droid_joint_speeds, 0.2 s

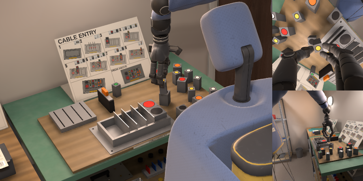R joints 124 31 -116 110 -72 21 36, 732 -135 1033, 4 1 -100, -65 76 -2, 21, tips 0 -23 177, 15 23 178, -15 18 177. Torso joints 618. Camera -682 598 1972, 78 -34 -53, -44 -90 -7

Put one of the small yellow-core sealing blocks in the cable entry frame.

[0.14, -0.17, -0.09, 0.23, 0.17, -0.07, 1.07, 0.96, 0.000, -0.013, 0.002, 0.000, 0.007, 0.003, 0.000, 0.006, 0.000, 0.003]
